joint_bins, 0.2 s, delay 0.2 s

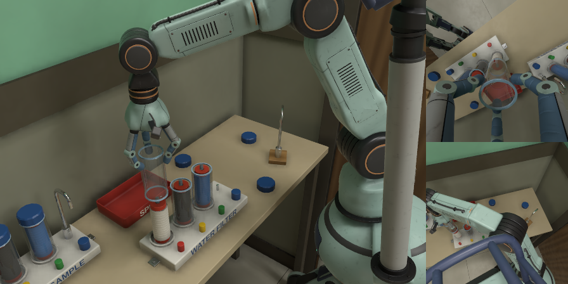R joints -27 14 84 -5 74 19, 438 214 1108, 0 0 -100, 99 15 0, 52, tips 0 -32 146, 30 18 146, -29 17 146. Torso joints 243. Base. Camera 66 868 1619, 27 -80 -54, -95 -31 -2

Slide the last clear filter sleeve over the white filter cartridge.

129 131 138 128 115 128 67 128 128 128 128 128 128 128 128 128 128 128 128 128
